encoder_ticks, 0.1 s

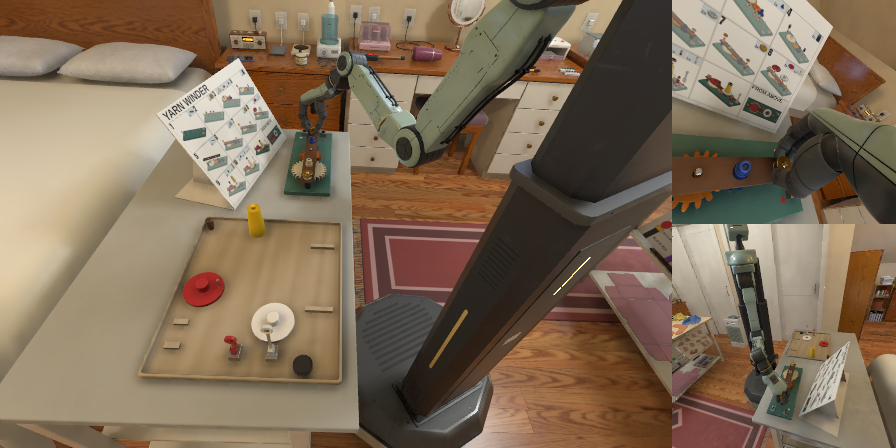R joints -3 18 92 17 -77 -25, 670 109 77, 0 1 -100, 87 50 0, 17, tips 21 39 148, 31 73 150, 7 77 150, -13 49 72. Torso joints 633. Base. Camera -282 526 630, 62 -35 -70, -45 -89 5
2011,2253,3099,2236,1172,1758,17,21,39,148,31,73,150,7,77,150,-13,49,72,633,0,0,2048

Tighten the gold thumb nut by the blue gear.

1967,2231,3132,2096,1200,1972,2,22,65,138,29,60,145,7,63,144,-13,50,69,633,0,0,2048
